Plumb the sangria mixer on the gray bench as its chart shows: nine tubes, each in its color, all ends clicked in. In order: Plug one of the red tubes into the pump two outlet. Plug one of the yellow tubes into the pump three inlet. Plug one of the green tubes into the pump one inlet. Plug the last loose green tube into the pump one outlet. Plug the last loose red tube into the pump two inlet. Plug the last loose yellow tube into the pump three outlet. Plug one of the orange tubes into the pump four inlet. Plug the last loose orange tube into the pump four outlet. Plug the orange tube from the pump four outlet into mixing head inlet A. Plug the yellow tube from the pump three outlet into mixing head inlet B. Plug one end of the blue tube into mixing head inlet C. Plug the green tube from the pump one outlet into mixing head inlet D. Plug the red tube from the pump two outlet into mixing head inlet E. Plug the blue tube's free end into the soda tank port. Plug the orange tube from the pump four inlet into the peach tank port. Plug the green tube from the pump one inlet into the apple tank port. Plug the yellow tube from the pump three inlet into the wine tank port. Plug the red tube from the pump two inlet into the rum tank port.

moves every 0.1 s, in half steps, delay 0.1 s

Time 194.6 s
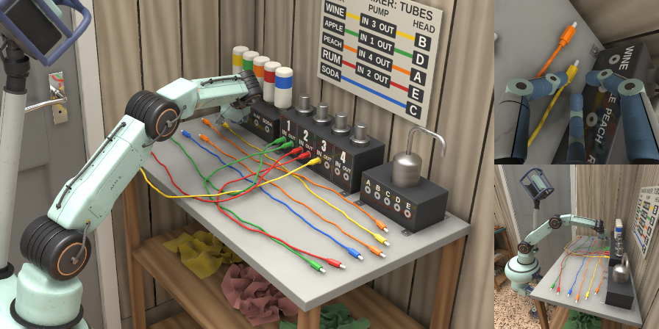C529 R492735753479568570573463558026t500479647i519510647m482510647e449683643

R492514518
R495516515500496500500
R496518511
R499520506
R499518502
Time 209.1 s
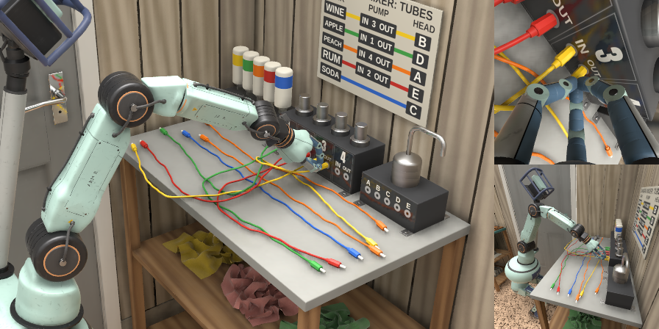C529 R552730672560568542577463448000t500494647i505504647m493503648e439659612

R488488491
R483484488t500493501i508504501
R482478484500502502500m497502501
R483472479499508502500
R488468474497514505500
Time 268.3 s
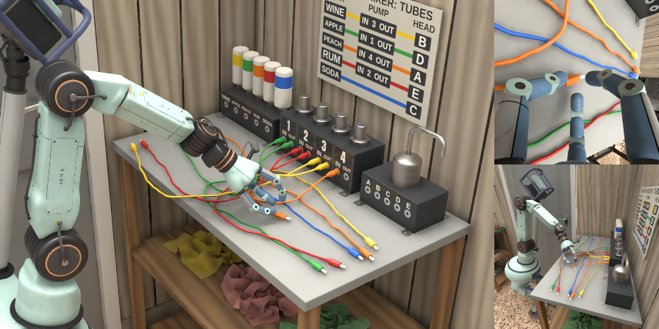C529 R522736631573568495528463411027t500478647i518511647m482511646e410648599

R496498501
hold
hold
R500500500500504500500
R502500501500510500500
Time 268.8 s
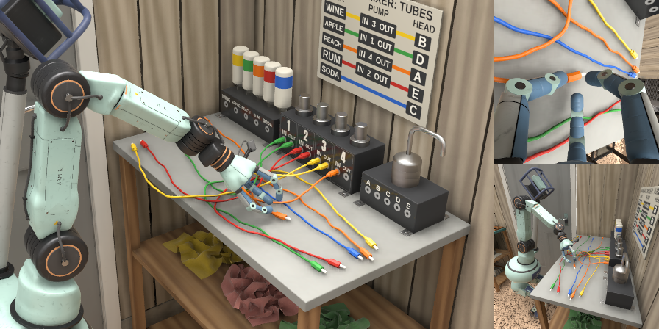C529 R521735631573568495529463411027t500478647i518511647m482511646e409648598

R507500503500514500500
R507502503500518500500
R506504501500522500500
R511502502500526500500
R513504501500530500500
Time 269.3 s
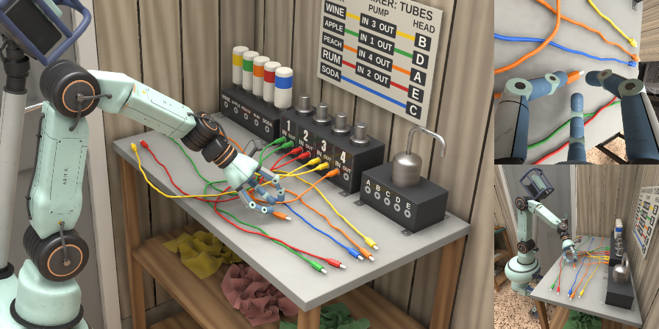C529 R522735631571568484514464408027t500478647i518511647m482511646e413648600

R513508501500530500500
R512510499500522500500
R510512500500512500500
R506514499500506500500
R504518499
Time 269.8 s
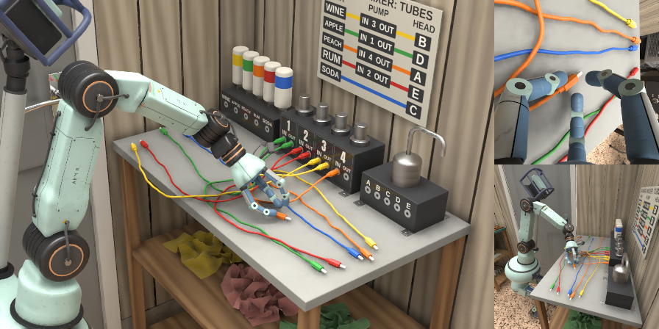C529 R525738630566568470495464407027t500478647i518511647m482511646e421651605

R502518500
R500516500
hold
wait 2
R500504500t500509500i496498500m504497500
R500506500
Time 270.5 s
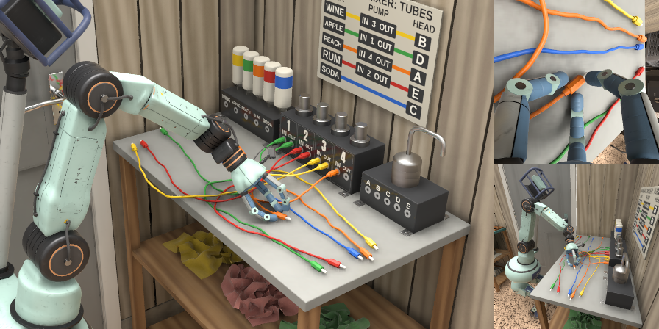C529 R525741630566568470495464407026t500479646i518511647m482511646e423652607

R500508498t500504500i496497500m504497500
Rt500499500i496497500m499499500
R501506498i496497500
R500508500t500499500i499500499m500498499
Rt500503499i496498497m505495498
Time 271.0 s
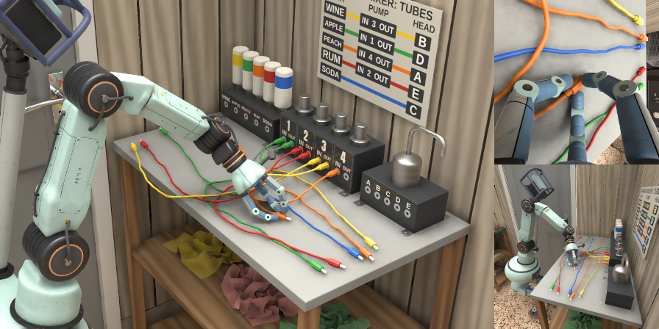C529 R525742630567568470495464407015t500486646i513507647m486510646e423652607

Rt500506498i493496495m509493496
Rt500507497i491495495m510491495
R500502498
R500494498i494497497
R501484498
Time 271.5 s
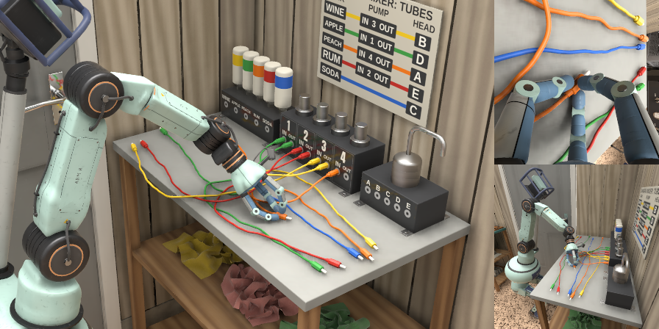C529 R525742630567568470495464407009t500488645i509505644m488510646e423652607

R502470500t500505498i498500499m506492496
R500464500t500504498i501501501m504492497
R498468500i502501501
R500478500
R500488500m504493497
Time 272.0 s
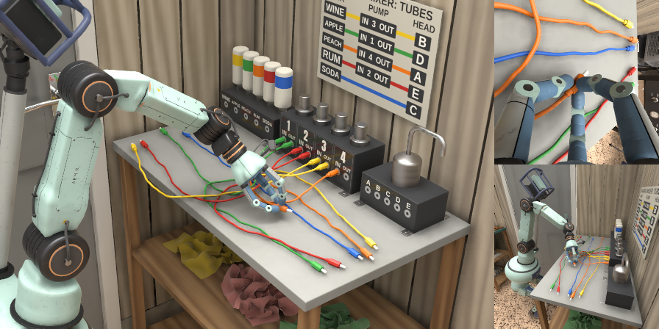C529 R525735630566568470495464407009t500486646i508504643m488509646e420651605

R500496500t500503499i501501501m501495499
hold
hold
Rm502495498
hold
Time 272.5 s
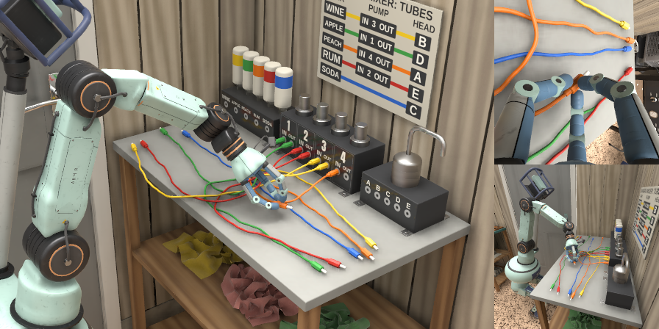C529 R525733630566568470495464407011t500486646i509505644m486509647e420651605

R502488501500496500500
R505468503500492502500
R510454506501484504500
R519452510502476508500
R526458515504470509500
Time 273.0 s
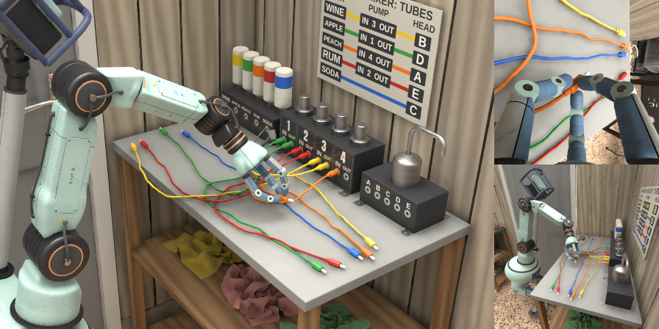C529 R526729631567569473499464407011t500486646i509505644m486508646e417650603

R529464518504466509500
R531474519502466508500
R532482521502466508500
R532488521501466506500t500503499m504498499
R531490519501466504500t500502499i498499499m504500498
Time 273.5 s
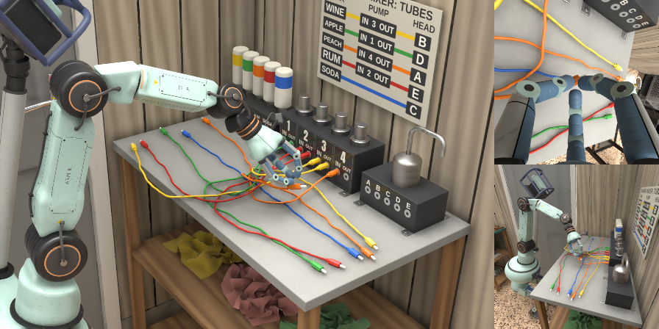C529 R534719636565576496532467411007t500489645i509505644m488505645e417650603

R531496519499466504500t500499502i501500502m501501502
R532500521499466502500t500499501i500500501m500501501
R532506521500466500500t500503499i497498498m504498498
R531510519501464498500t500501500i500500501m501500500
R529516520503466495500t500503499i497498499m504498499
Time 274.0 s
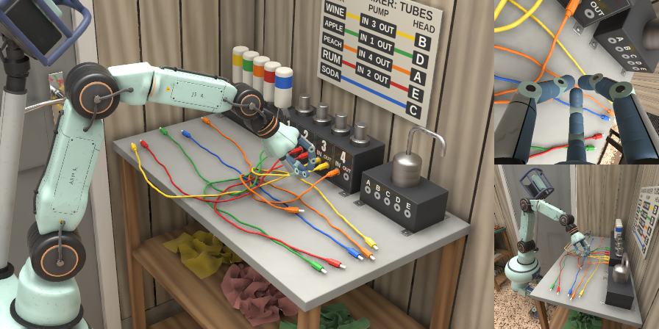C529 R543719642561578515559468426005t500489646i509505645m490505645e424652605

R520510514503478495500t500499501i501501501m499501501
Rt500498501i502501501m498501501
R498500500500498500500m498502502
hold
hold
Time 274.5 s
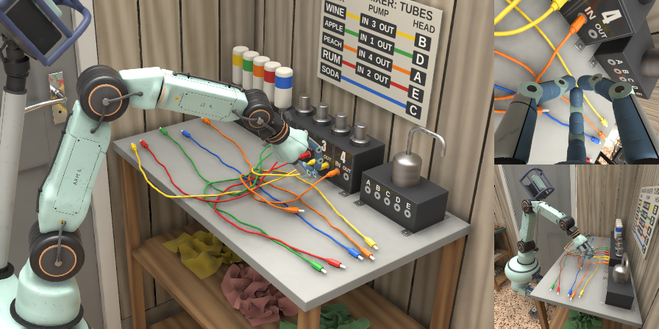C529 R547721645559576526570468436006t500489646i509505646m490506646e428653606

R500494500501494498500t500492500i507504500m493504500
R500490500503488493500t500490501i509505501m492504500
R500496498504486491500m492504500
R498506499506484490500t500496500
R498516499506484492500
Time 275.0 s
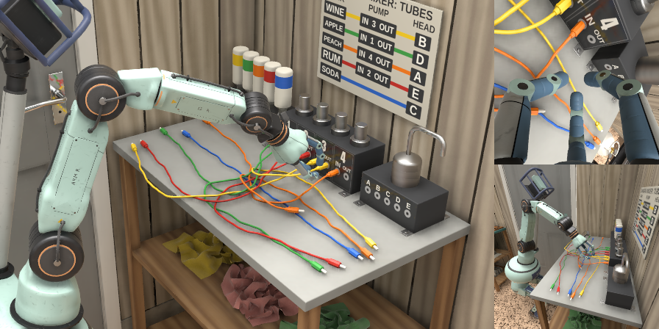C529 R547720645560573533574466441024t500480647i517510647m483510647e427653605

R500522498504486493500
R502524500503488495500
R500520500503492495500
R500512498
hold
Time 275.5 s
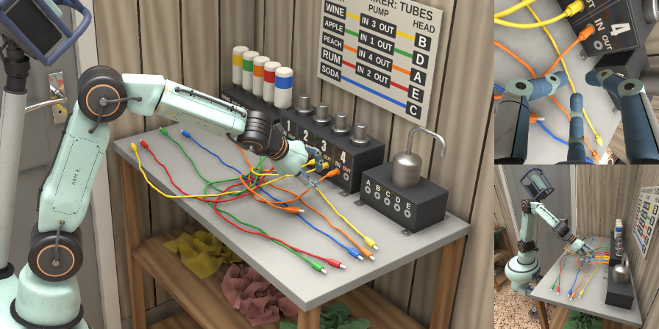C529 R547725645560568542577464448026t500479646i518511647m481511647e428653605

R500500500
hold
R498498499
R486486491497500503500
R470472478494500508500
R454460468493500512500
R443452460491500514500
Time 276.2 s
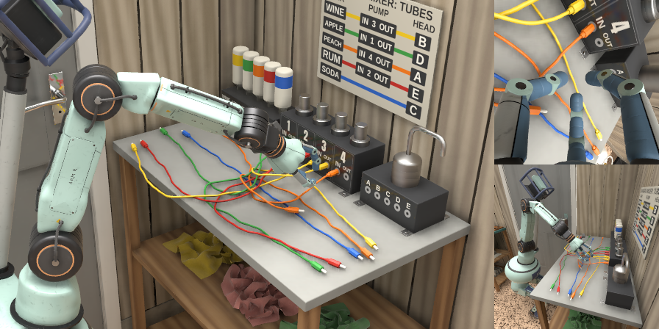C529 R543722643558570540578465449026t500479646i519511647m481511647e425652604

R438454455489500515500
R441460456489500515500
R451472464491500512500
R463480474492500510500
R480490486
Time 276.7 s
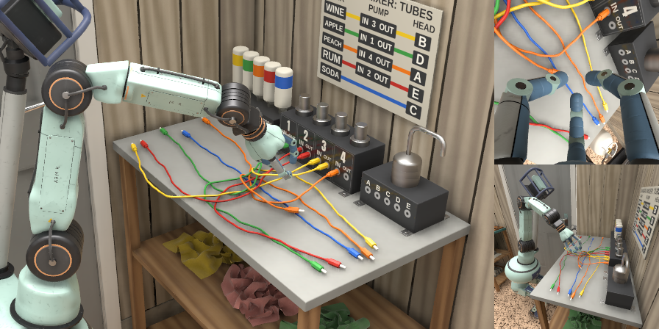C529 R528711632550580534582470452026t500479646i519511647m481511647e411648602

hold
hold
hold
R500500502500506502500
R503500503499514502500
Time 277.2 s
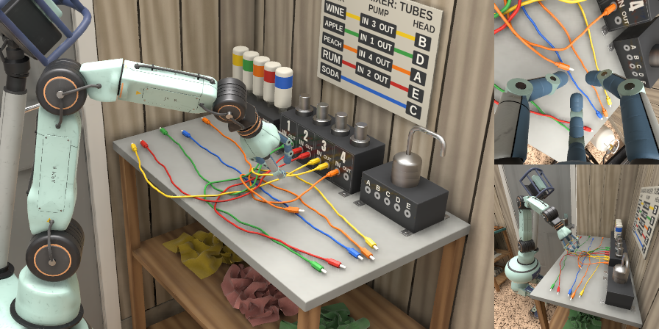C529 R525710630547582533583471452026t500479646i519511647m481511647e409648602

R503498505499522502500
R503498505499528502500
R504498507497532503500
R504500509499532502500
R505502511500534502500
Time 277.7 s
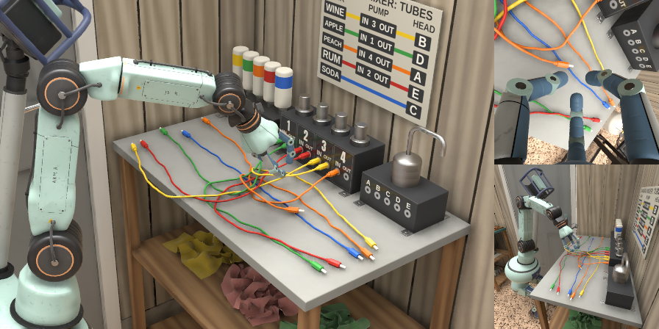C529 R526710631551583521571472436026t500479646i519511647m481511647e409648601

R502506510500536502500
R502508510500534500500
R502510510500534498500
R500512510499534496500
R501516512501534494500
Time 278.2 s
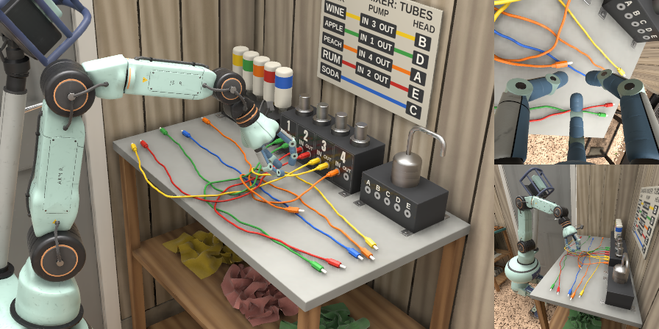C529 R527711634555584504548472417026t500479646i519511647m481511647e412648600

R499520513500532490500
R498522511498532490500
R498526511498532490500
R500530510497532488500
R502536510495532487500
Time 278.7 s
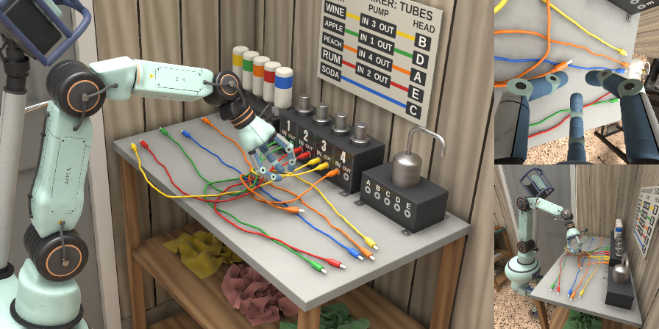C529 R527717636560579485518469407026t500479646i519511647m481511647e416649602

R504544509494532485500
R508554506494530485500
R511558502495524489500
R512552497496516493500
R511542495497510497500
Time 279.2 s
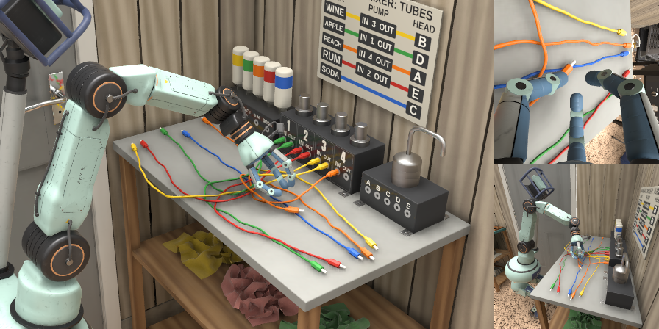C529 R529729638562570465488464407026t500479646i519511647m481511647e426653610

R507522496
hold
hold
hold
R502500500500498498500
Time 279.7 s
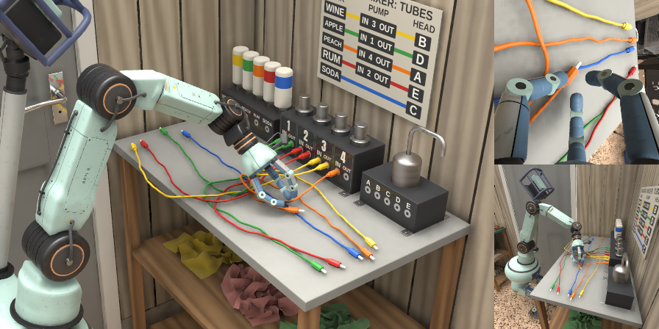C529 R530735637562569462484463408026t500479646i519511647m481511647e429655612

R506500499499494496500
R509502496497492495500
R513504493497490495500
R513508493499492496500
R511510495499494496500
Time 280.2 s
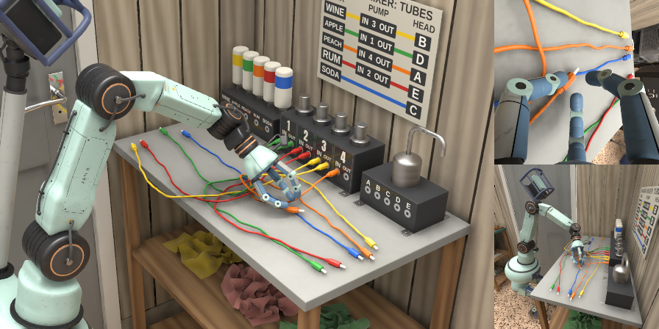C529 R533735636567565465488462408026t500479646i519511647m481511647e429655612

R508516498
R504520499
R502518500
R500514500
R500508500
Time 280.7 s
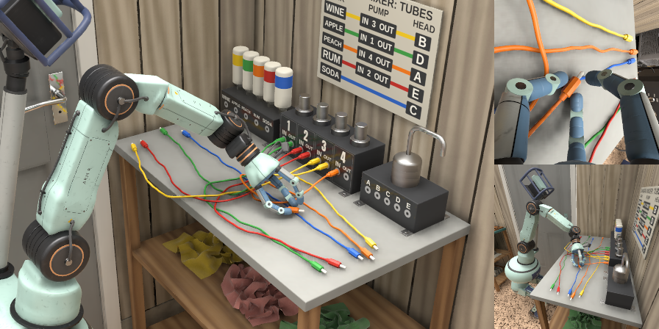C529 R535740635568564465490462408026t500479646i519511647m481511647e430656612

R500504500
hold
hold
R500502500t500505500i495497500m505497500
hold
R500504500t500505500i495497500
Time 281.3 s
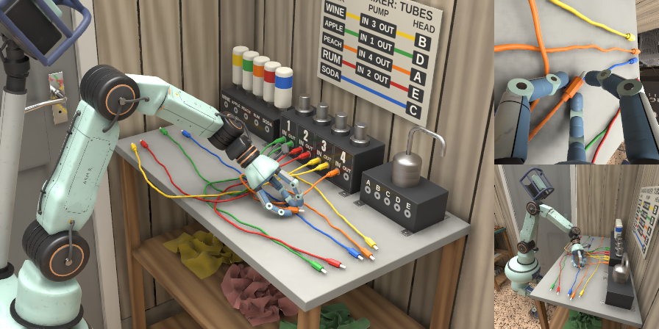C529 R534740635568564466490462408025t500480646i518510647m482510647e431656613

R500504500t500505500i494497499m505497499
R500504500t500501500i497498499m503499499
R500504500t500505498i493496497m507496497
Rt500509496i490494494m511493494
Rt500510496i488493494m512492494
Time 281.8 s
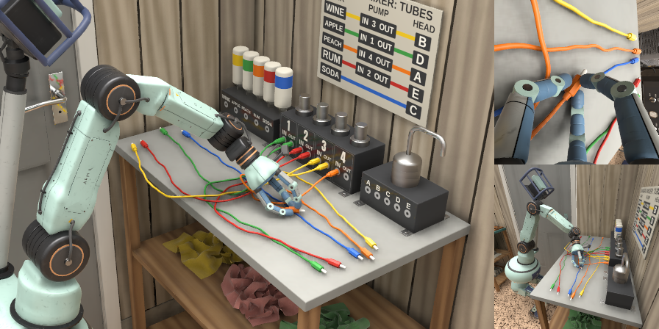C529 R534741635568564466490462408013t500485647i512507647m487509647e431656613

Rt500509496
R500500498i491495495
R500492498t500509496
R500480500
R500470500t500508496i494497496m508493495
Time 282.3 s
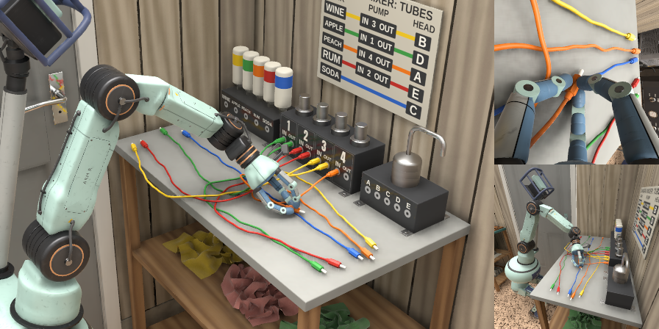C529 R534740635568564466490462408008t500486647i508504645m490509646e431656613

R500464500t500507497i496498498m506493496
R500468500
R500476500
R500488500m506494496
hold
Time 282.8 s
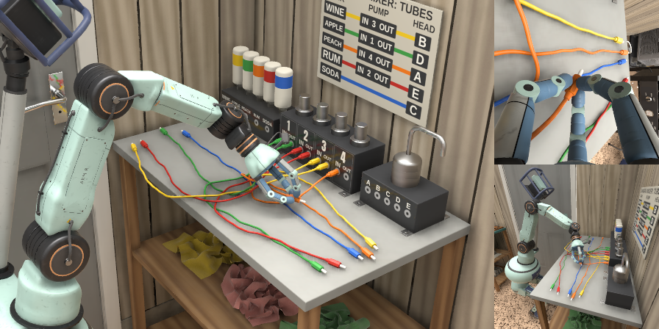C529 R534732635568564466490462408008t500485647i507504644m490509646e428654611

hold
hold
R488504491501500504500
R475512481501500506500
R473526480503500505500
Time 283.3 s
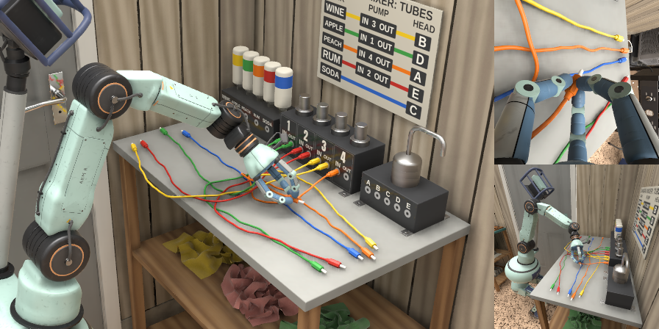C529 R533733634567566466490462408008t500485647i507504644m490509646e427654610

R480536486503500505500
R490534492
R497524497
R500512500
hold
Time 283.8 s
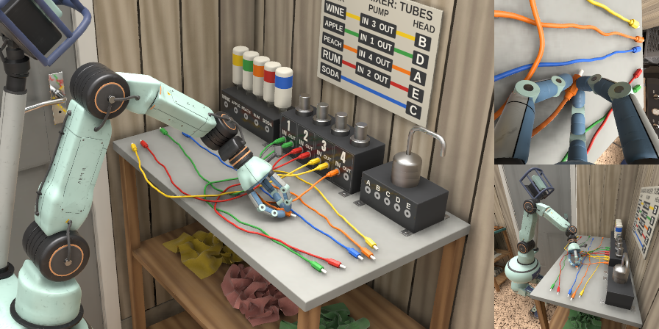C529 R529741631565568467491463407008t500485647i507504644m490509646e426653609

R500500500
hold
hold
Rt500505498i497498499m505495498
Rt500502499i499499499m502498499
